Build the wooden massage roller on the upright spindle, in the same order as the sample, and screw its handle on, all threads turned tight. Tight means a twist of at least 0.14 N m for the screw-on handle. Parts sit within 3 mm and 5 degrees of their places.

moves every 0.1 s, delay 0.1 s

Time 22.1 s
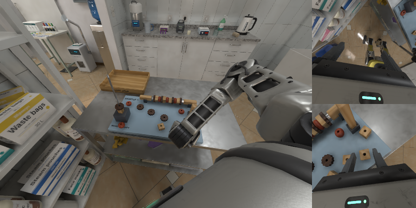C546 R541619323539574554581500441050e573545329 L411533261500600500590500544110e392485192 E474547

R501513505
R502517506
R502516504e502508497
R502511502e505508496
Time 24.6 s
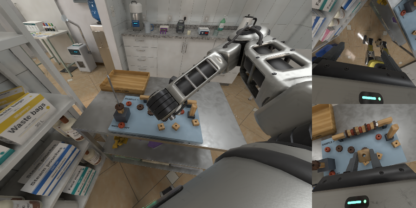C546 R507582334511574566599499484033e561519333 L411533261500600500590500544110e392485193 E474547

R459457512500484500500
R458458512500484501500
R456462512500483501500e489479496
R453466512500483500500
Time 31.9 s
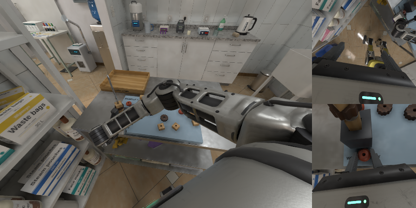C546 R451627335501574567600500499037e512557319 L411533261500600500590500544110e392485192 E474547

R500498499
R500488496
R500476493
R500462493500497500500
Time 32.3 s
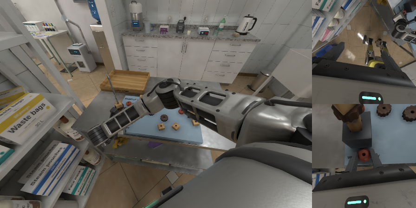C546 R450622333501574567600500499037e513554320 L411533261500600500590500544110e392485192 E474547

R500452495500494500500e506470514
R499446498500492500500
R499446500500491499500
R499447501500491499500
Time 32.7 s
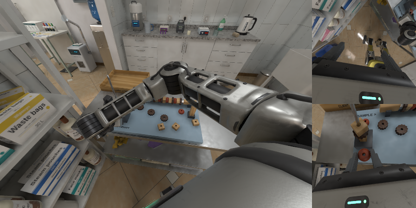C546 R450600331493574567599500510037e516541326 L411533262500600500590500544110e392485192 E474547

R499446501500491500500
R499446500500491500500
R499446500500491500500
R499447500500491500500
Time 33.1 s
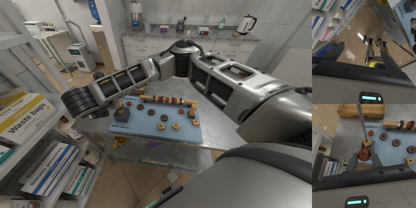C546 R450577331484574565597500524037e522528330 L411533261500600500590500544110e392485192 E474547

R499447501500491500500
R499448504500490500500
R499452509500490500500
R500467523500490500500e521483503
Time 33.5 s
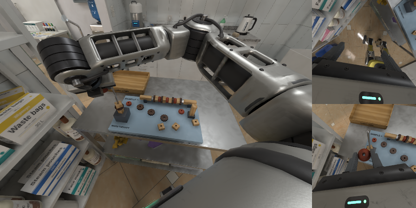C546 R450555333475574562593500538037e528517331 L411533262500600500590500544110e392485193 E474547

R500482536500491500500
R500494539500492500500
R500500532500494500500
R500501518
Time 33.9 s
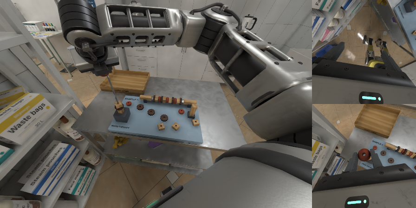C546 R450551348468575558588499548037e537516333 L411533261500600500590500544110e392485192 E474547

hold
hold
R500501500
hold
hold
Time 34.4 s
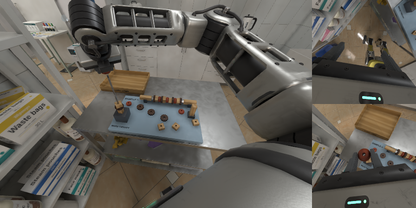C546 R450551349468575558587499549037e537517333 L411533261500600500590500544110e392485192 E474547

hold
R500501499500499500500
hold
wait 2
R500502500
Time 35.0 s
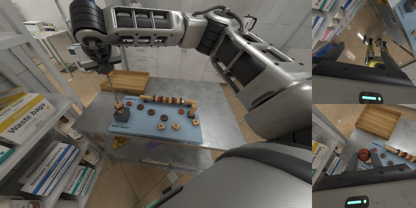C546 R450551349468575558587499549037e537517333 L411533261500600500590500544110e392485192 E474547

R500506501
R500510501
R500515500
R500526500
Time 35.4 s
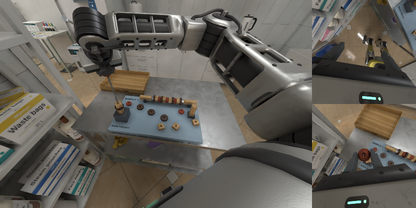C546 R450554349468575558587499549037e538518333 L411533261500600500590500544110e392485192 E474547

R500539500
R500549500
R501553500
R500555500e500525500
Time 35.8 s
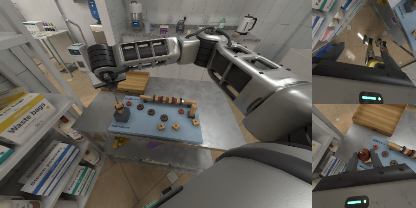C546 R450574349468575558587499549037e538529334 L411533261500600500590500544110e392485192 E474547

R500553500
R500544499
R501533499
R500518500
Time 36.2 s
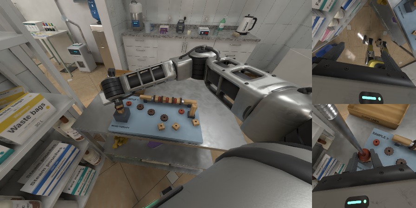C546 R450593349468575558587499549037e537538333 L411533261500600500590500544110e392485192 E474547

R500507500500500500514
hold
hold
hold
